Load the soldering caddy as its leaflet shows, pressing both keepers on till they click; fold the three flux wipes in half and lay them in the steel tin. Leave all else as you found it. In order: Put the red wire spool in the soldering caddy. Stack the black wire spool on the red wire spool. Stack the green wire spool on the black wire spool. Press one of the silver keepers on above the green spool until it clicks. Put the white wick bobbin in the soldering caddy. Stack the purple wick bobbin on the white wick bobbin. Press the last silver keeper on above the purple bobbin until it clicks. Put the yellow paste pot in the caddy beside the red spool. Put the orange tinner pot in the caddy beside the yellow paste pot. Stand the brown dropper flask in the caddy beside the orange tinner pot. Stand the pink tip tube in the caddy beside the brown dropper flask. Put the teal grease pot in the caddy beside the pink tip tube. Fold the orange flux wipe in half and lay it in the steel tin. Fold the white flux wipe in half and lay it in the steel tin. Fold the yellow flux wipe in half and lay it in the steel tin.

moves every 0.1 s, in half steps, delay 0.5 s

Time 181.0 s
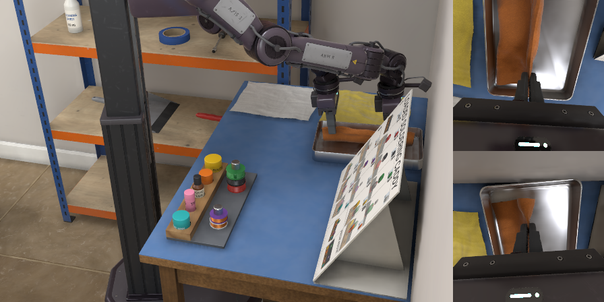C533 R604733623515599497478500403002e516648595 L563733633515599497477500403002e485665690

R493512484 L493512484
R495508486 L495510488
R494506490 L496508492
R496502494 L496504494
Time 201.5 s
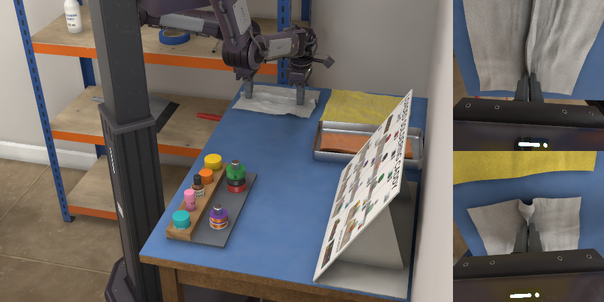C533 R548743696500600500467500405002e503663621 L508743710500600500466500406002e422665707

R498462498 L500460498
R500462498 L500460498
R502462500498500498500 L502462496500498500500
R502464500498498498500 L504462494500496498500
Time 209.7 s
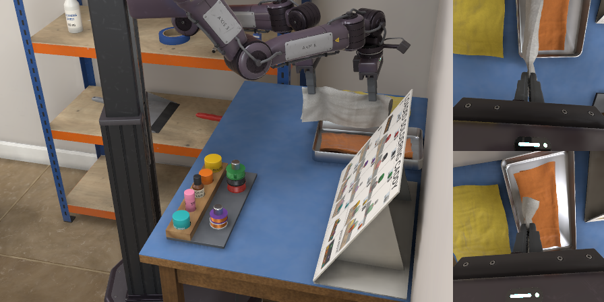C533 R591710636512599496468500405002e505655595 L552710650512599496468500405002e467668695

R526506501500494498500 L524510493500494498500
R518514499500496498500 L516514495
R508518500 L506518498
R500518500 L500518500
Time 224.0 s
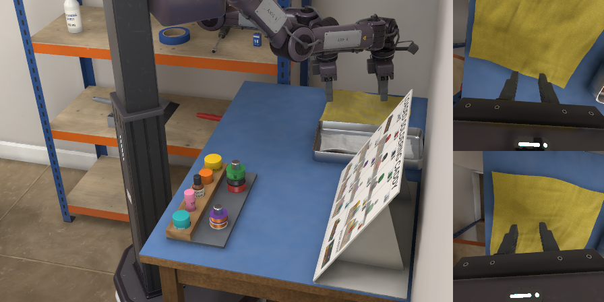C533 R609734685508600500493501400040e533663632 L569734688508600501493502400037e481673716

R507506482500516504500 L508506504500516504503
R503512486500512504500 L506514504498512504500
R500516490 L502518504500506502500
R498516496500502500500 L500516502500502500500
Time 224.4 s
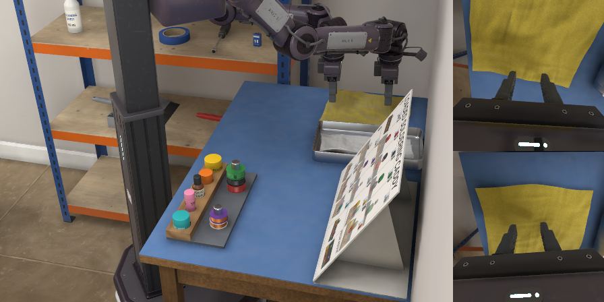C533 R612735679503600500477501403045e535662632 L572735689503600500477501403043e488668716

R498510498 L496510502
R496502500
hold
L498498500
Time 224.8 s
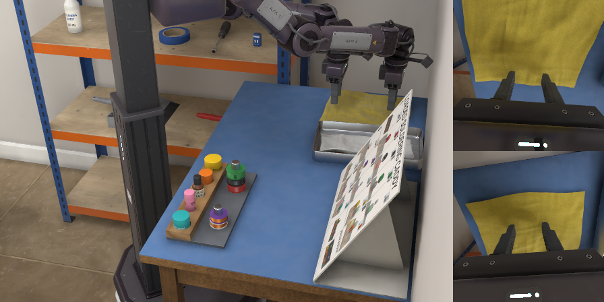C533 R614738676500600500467500406045e538660632 L574738689500600500467500405046e494664716

hold
hold
R496500500 L496500500
R496502500 L496502500
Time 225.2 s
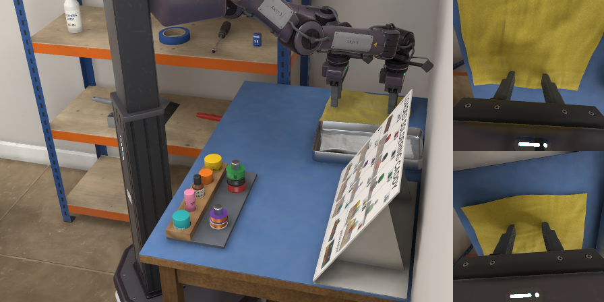C533 R614740675500600500467500406045e539659632 L574740689500600500467500406046e495664716

R496504500 L496508500
R496508500 L498510500
R496512498 L498512502
R498510498 L498512500
R496506500 L496508500
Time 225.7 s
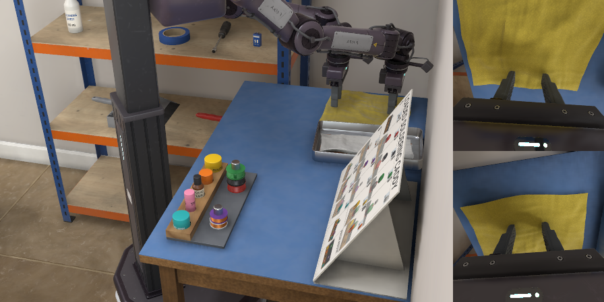C533 R614740675500600500467500406045e539659632 L574740689500600500467500406046e495664716

R494502500 L496504500
hold
hold
R494502500500500500496 L496502500500500500495
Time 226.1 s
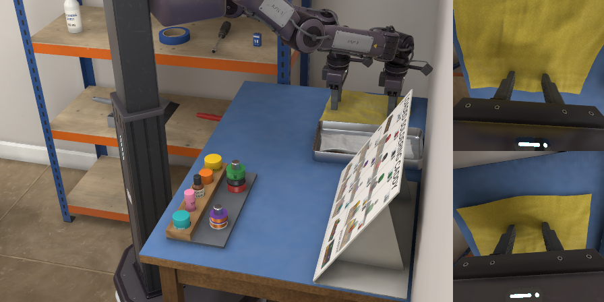C533 R614743675500600500467500406045e540658633 L574743689500600500467500406046e496663716

hold
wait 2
R494502500500500500497
hold
R494502498500500500497 L496502502500500500495
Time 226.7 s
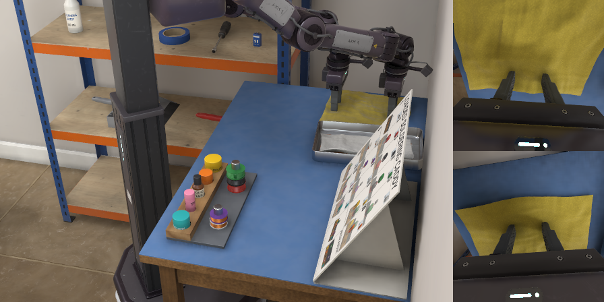C533 R615743675500600500467500406045e540657633 L574743689500600500467500406046e496663716

hold
hold
hold
R494502498500500502494 L496502500500500500494
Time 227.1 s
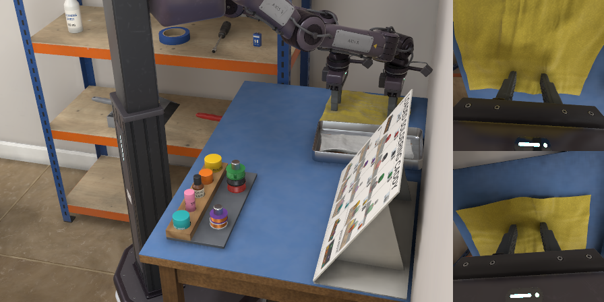C533 R615743675501600500467500406039e540657633 L574743689500600500467500406041e496663716

hold
hold
hold
R494502498500500500495 L496502500500500500495
hold
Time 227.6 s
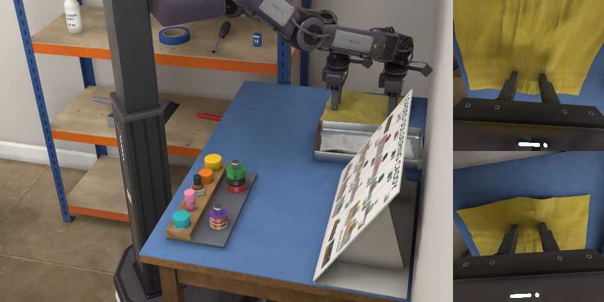C533 R615743675501600500467500406036e540657633 L574743689500600500467500406036e496663716

L496502502
hold
R494502498500500500495 L496502502500500500495
hold
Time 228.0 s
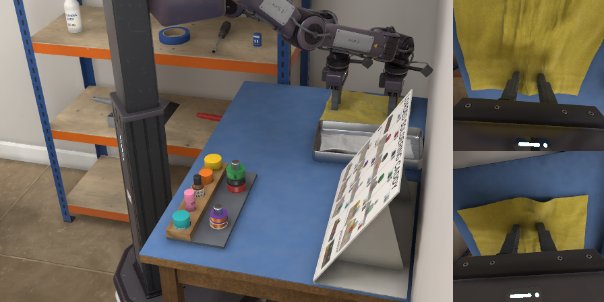C533 R615743675500600500467500406031e541656634 L574743689500600500467500406030e496663717

hold
hold
R496502498500500500494 L496502500500500500494
hold
hold
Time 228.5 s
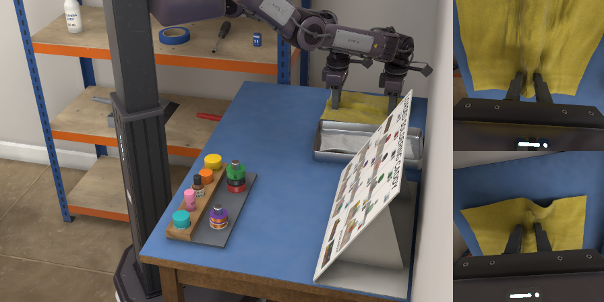C533 R615743675500600500467500406022e540656634 L574743689500600500467500406021e496663717

hold
R494502498500500500495 L496502502500500502495
hold
hold
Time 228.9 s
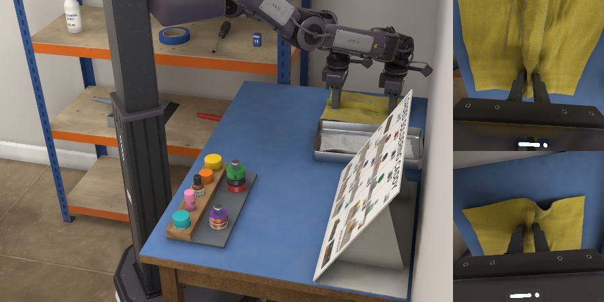C533 R615743675500600500467500406016e540656634 L574743689501600500466500406015e496663717

hold
R494502498500500500497 L496502500500500500497
R494502498500500500504
hold
hold
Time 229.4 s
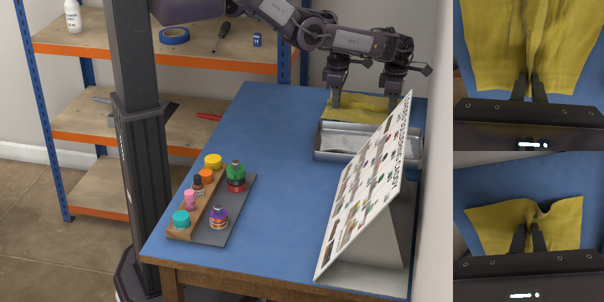C533 R615743675500600500467500406011e540656633 L574743689500600500466500406011e496663716

R496502498500500500504 L496502500500500500497
hold
R494502498500500500504
hold
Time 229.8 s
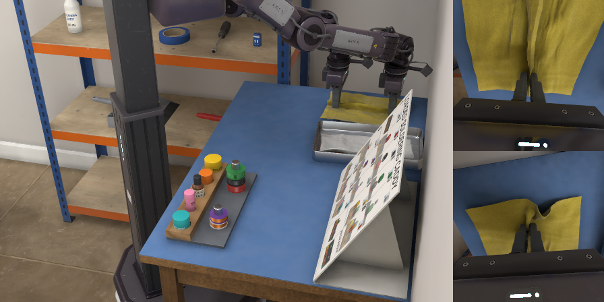C533 R614743675500600500467500406006e540657633 L574743689500600500466500406006e496663716

hold
L496502500500500500504
hold
hold
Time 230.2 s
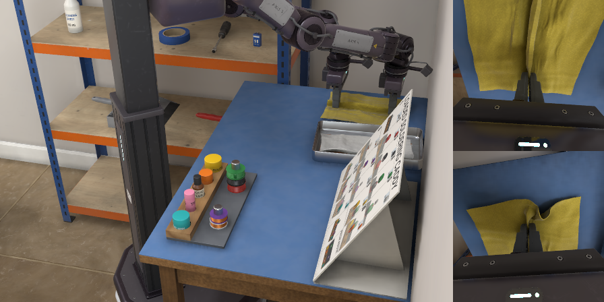C533 R615743675500600500467500406002e540656633 L574743689500600500466500406002e496663716

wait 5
Le510492504
Le522480509
Le531472513
Le535466510
Le532466506
Le532464504
Le532464502
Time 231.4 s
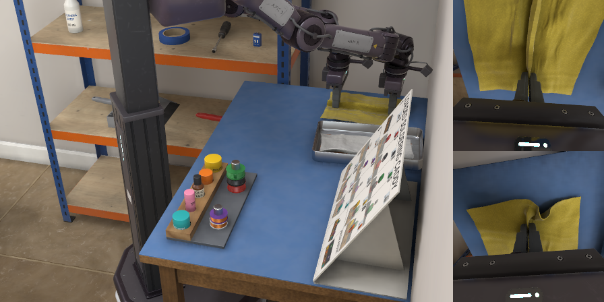C533 R614743675501600500467500406002e540657633 L574743689500600500466500406002e497662717

Le528466499
Le526466495
Le524468491
Le521470489
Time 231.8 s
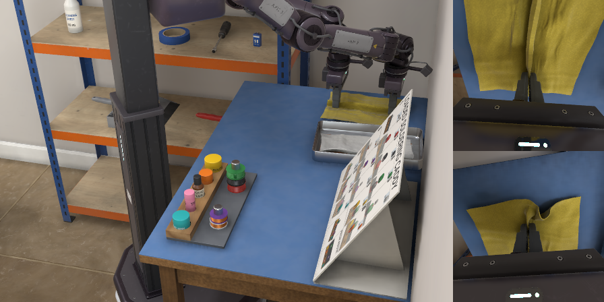C533 R614743675501600500467500406002e540657633 L574743689500600500466500406002e503657719

Le519470487
Le517472485
Le515476485
Le513478485
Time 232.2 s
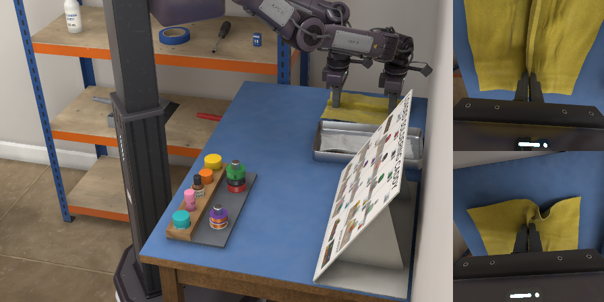C533 R614743675501600500467500406002e540657633 L574743689500600500466500406002e508650720

Le511478485
L496500500e511480485
Le509482488
Le509482488
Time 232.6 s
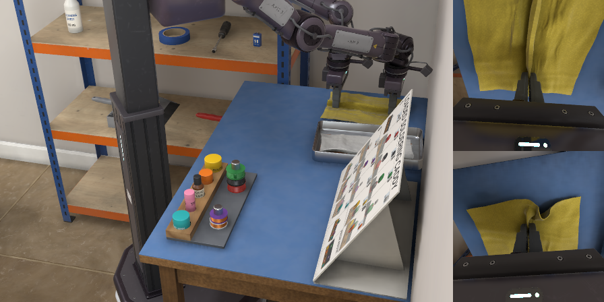C533 R614743675501600500467500406002e540657633 L574743689500600500466500406002e512644719

L498500500e507480488
Le507480488
R496498498 L496498500
R494494498 L496494500
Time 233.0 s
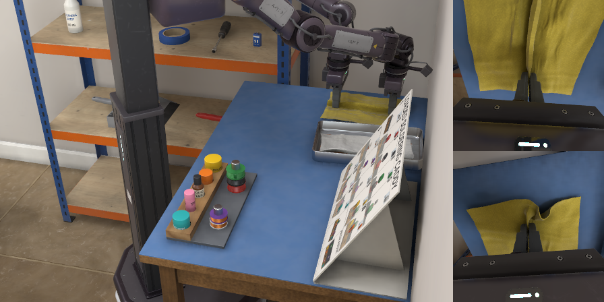C533 R615743675501600500467500406002e540657633 L574744689500600500466500406002e515640717

R494484498 L496484500
R494472498 L496474500500500498500
R496462500498500498500 L494466502e505474526
R494458500 L494462502498500498500
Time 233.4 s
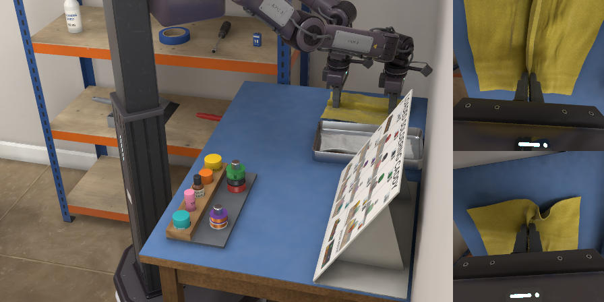C533 R614743675501600500467500406002e540657633 L574744689500600500466500406002e517635716

R494456500500500498500 L496462502
R496458500500500498500 L496462500500500498500
R498508502 L498498502500500500500
hold
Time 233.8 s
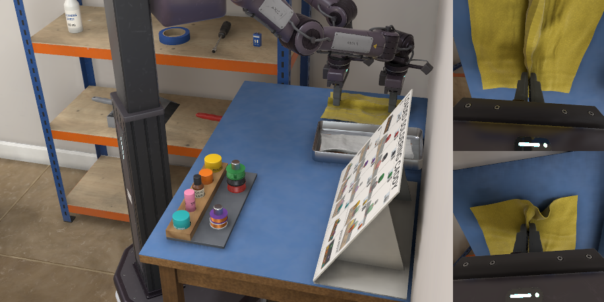C533 R614741675500600500467500406002e538659632 L575741689500600500466500406002e518633720

hold
hold
hold
hold
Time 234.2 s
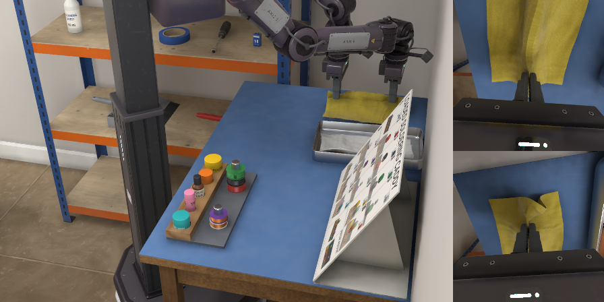C533 R614732675502600500467500406002e535662631 L574736689501600500466500406002e519629724

hold
hold
R496494500 L496496502
R496482500e510476506 L496486502e500490494
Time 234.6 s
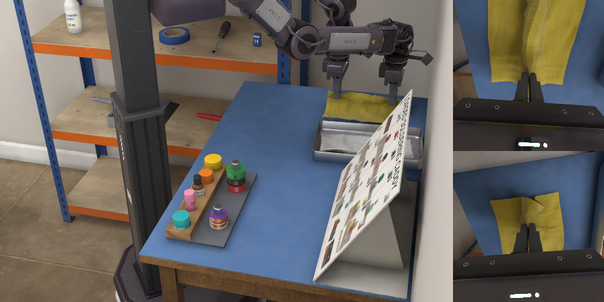C533 R614735675502600499467500406002e536661631 L574736689501600499466500406002e519629724

R496466502e510458506 L498468504e500472494
R498452502500500500500e508450506 L496454502e500458496
R496448500e506452506 L496446502e502454500
R496450500e506454504 L496450502e502458498
R496456500e506454504 L496458500e500462494
R496462498e508452504 L496462500e500466492
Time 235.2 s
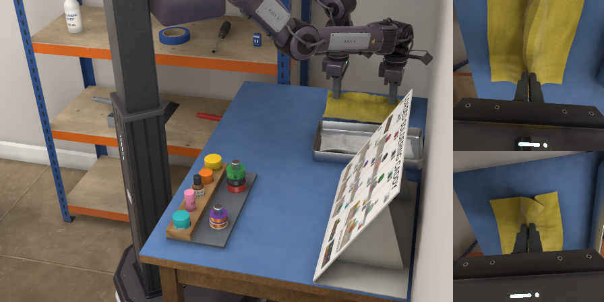C533 R614734675502600499467500406002e536660631 L574735689501600499466500406002e519628724

R496470500e512448505 L496470500e497470486
Re512464505 Le499486486
L496498500
hold
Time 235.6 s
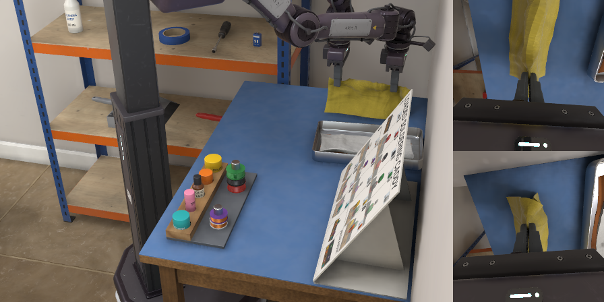C533 R614723675502600499467500406002e536651631 L574724689501600499466500406002e519618725

hold
hold
hold
hold
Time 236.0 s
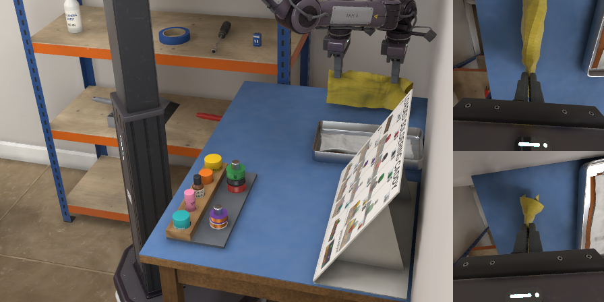C533 R614717675502600499467500406002e536643631 L574718689501600499466500406002e519611724

hold
B498498499
B491490495
B481479490
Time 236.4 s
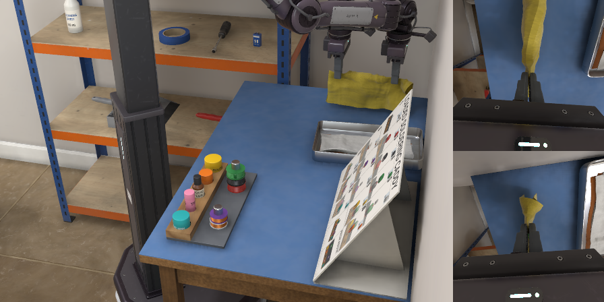C533 R614718675501600499467500406002e536644631 L574718689501600499466500406002e519612724

B474471487
R493494484 B475472487
B482480490
hold
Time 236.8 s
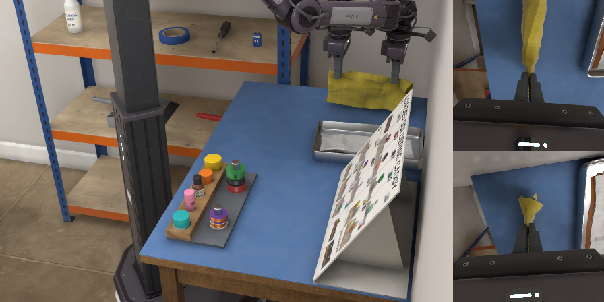C533 R614718675501600499467500406002e536644631 L574718689501600499466500406002e519612724

hold
hold
hold
hold
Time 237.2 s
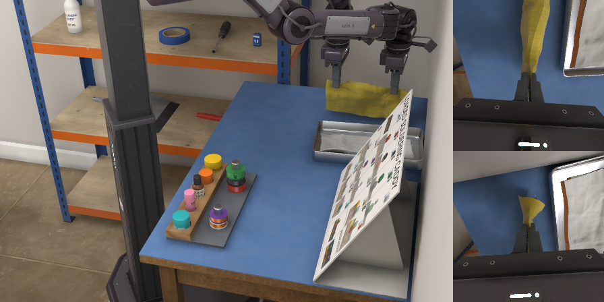C533 R610718659501600499464499407002e530644614 L571718674501600499463500407002e516611708

hold
hold
hold
hold
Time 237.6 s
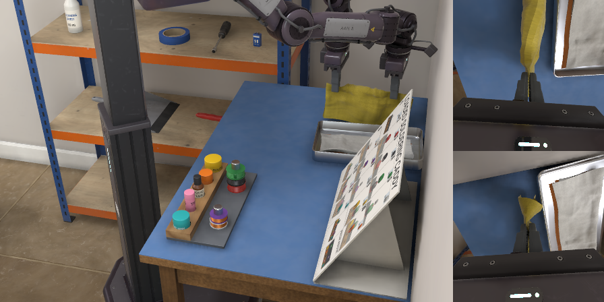C533 R609718654501600499463499407002e530643612 L570719669501600499463499407002e516612706

hold
R496498500 L496498502
hold
hold
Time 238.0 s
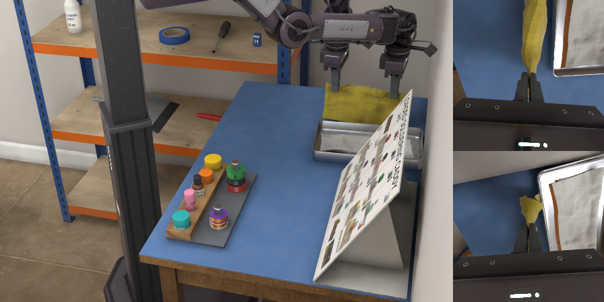C533 R608717652502600499463500407002e529644611 L569718667501600500462500407002e516611706

hold
hold
hold
hold
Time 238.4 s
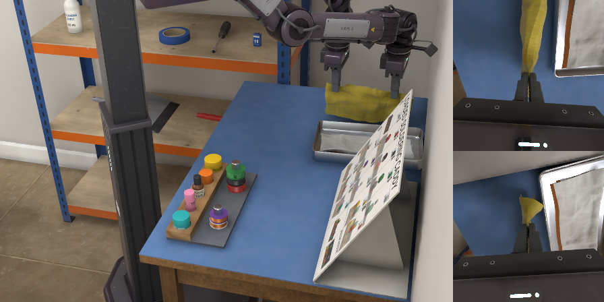C533 R609718653501600499463500407002e529644612 L570719668501600499462500407002e516612705

hold
hold
hold
hold
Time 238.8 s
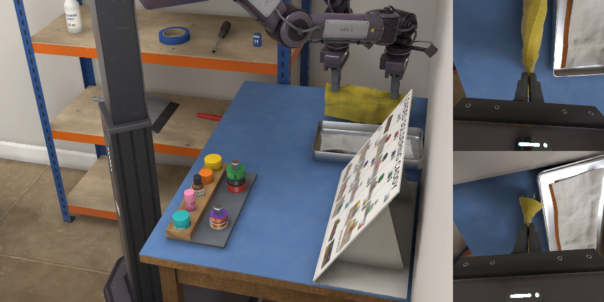C533 R609718652501600499463500407002e529644611 L570718667501600499462500407002e516612705

hold
hold
hold
hold
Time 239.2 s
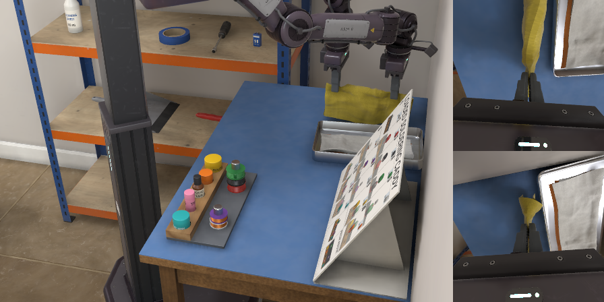C533 R609718652501600499463500407002e529644611 L570718668501600499462500407002e516612705

hold
hold
hold
hold
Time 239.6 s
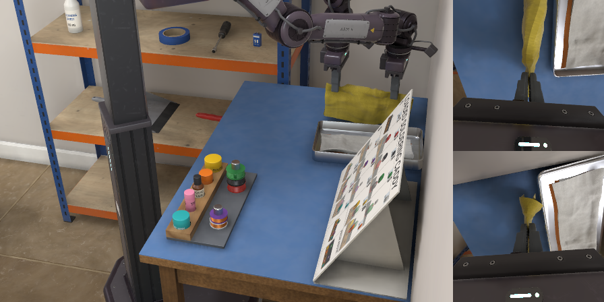C533 R609718652501600499463500407002e529644611 L570718668501600499462500407002e516612705

hold
hold
hold
R496494500 L496494500
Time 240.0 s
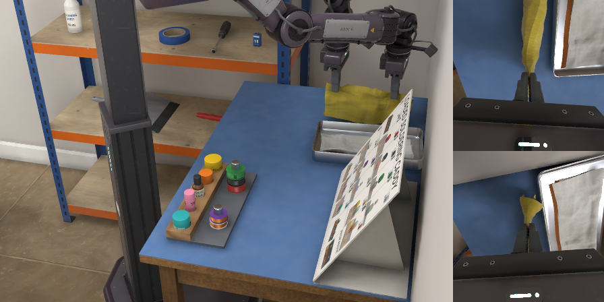C533 R609718652501600499463500407002e529644611 L570718668501600499462500407002e516612705

R496492498 L496490498500498498500
R498486498500498498500 L496484496
R498480496498496496500 L496480492498496496500
R498476494498496494500 L495472488498494494500
R496476494498494494500 L495468486498494494500
R498476490498494496500 L495474482498494494500
R497478484498494496500 L495480476498492494500
R495484476498494494500 L494486468498492494500
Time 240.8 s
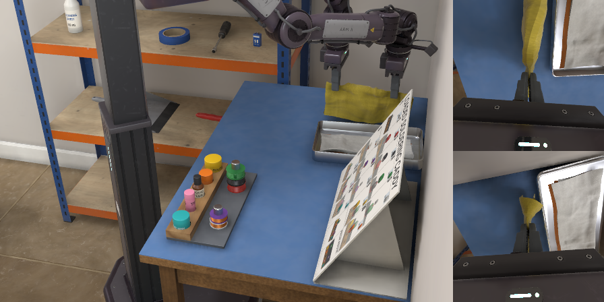C533 R609716652502600499464500407002e528644611 L569717667502600499463500407002e516611706

R495490472498494494500 L492492464498494496500
R495494470498492494500 L492496462498496496500
R494496468500492494500 L492498464500494494500
R495496470500494494500 L492498466500494494500
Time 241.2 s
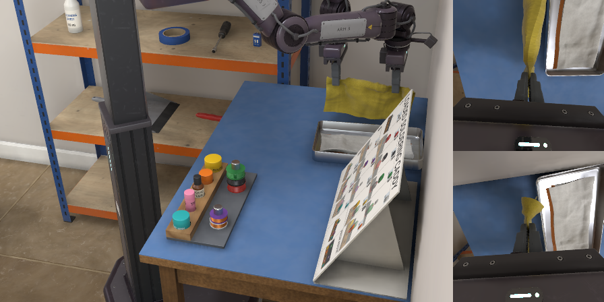C533 R609711650506600498468500405002e526647609 L569711664506600498467500405002e516608711

R495496474498496496500 L492496466498494494500
R495496478498496496500 L493496472
R495498482498496496500 L495496478498496496500
R498498490 L495498484
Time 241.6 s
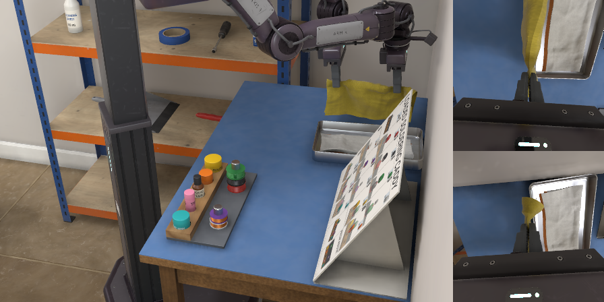C533 R609709645510599497472500404002e523650604 L568709656510599497472500404002e516609708

R498498494 L496498490500498498500
hold
hold
R496498502500498498500
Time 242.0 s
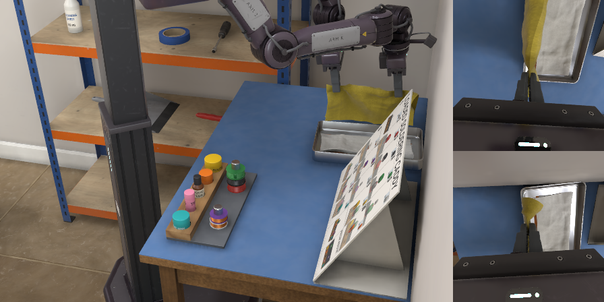C533 R608709638514599496476500403002e520653600 L567709649514599496476500403002e516610705

hold
R496496500500500500500
hold
hold
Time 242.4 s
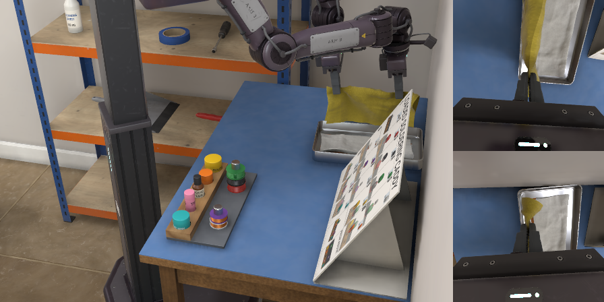C533 R608709636515599496477499403002e519653599 L567709646515599496478500403002e516611704

hold
hold
hold
hold
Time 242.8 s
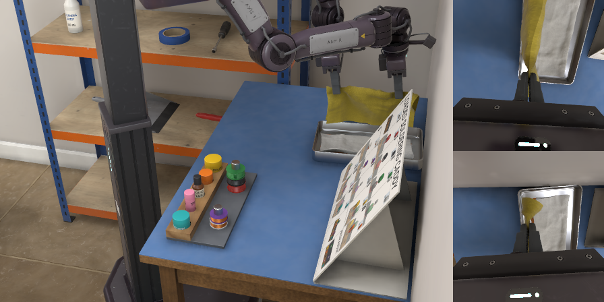C533 R608709636515599496478500403002e519653599 L567709646515599496478500403002e516611704

hold
R498498502 L496498502
R498498506 L496498504 B500500498
R496498510500498500500 L496498508500498500500e502494500 B500500495
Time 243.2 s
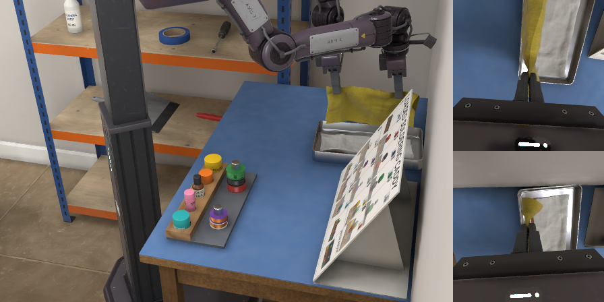C533 R608709636515599496478500403002e519653599 L567709646515599496478500403002e516611704

R497498516500496500500 L497498512500496500500 B500500493
R497498522500496500500 L497498516500496500500 B500500491
R497498526500496500500 L495498522500496500500 B500500489
R496498532500494500500 L495498526500494500500 B500499487
